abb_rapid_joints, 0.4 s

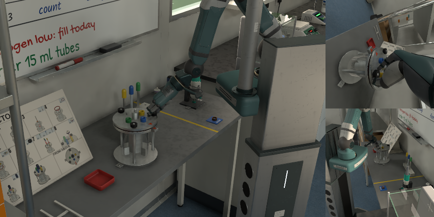R joints -84 29 138 -34 -47, 119 458 189, 47 26 -84, -50 87 0, 18, tips 15 24 124, 15 70 126, 6 44 74. Torso joints 747. Base. Camera -1306 891 956, 85 -28 -45, -30 -95 2
MoveAbsJ [-84.3,28.7,138.1,-34.3,-46.5], vmax, fine, tool0;
g_MoveTo 17.5;
Set_thumb [15.3,24.3,124.3];
Set_index [15.0,70.1,125.7];
Set_middle [6.1,43.6,74.2];
Set_torso [747.0];
Set_base [0.0,0.0,0.0];

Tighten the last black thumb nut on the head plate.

MoveAbsJ [-84.9,30.6,140.5,-43.3,-54.1], vmax, fine, tool0;
g_MoveTo 17.3;
Set_thumb [15.1,24.6,124.4];
Set_index [14.8,70.0,125.8];
Set_middle [6.0,43.6,74.3];
Set_base [0.1,0.0,0.0];
